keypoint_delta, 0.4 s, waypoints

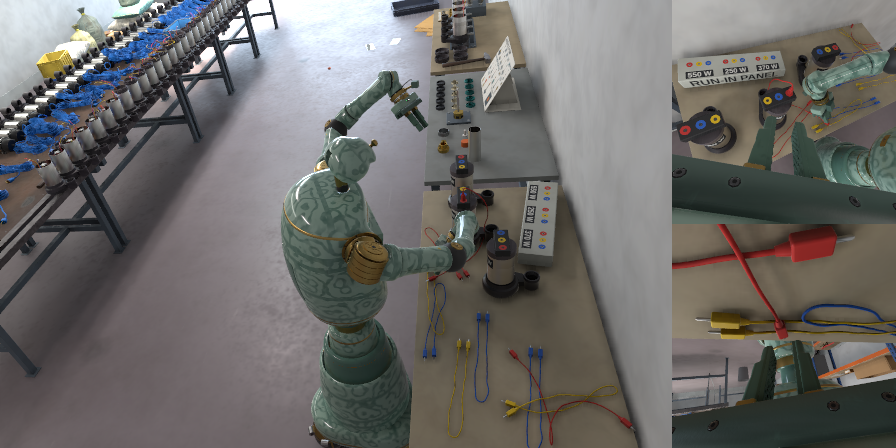R 143 1377 1429, -61 75 -24, 37 0 -93, 20. L 163 950 1747, 50 72 -49, -70 -1 -72, 19. Base. Camera 1428, -10 61 79, 99 17 0

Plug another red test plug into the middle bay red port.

R496529497490490499488490498 L500500500 B500500500
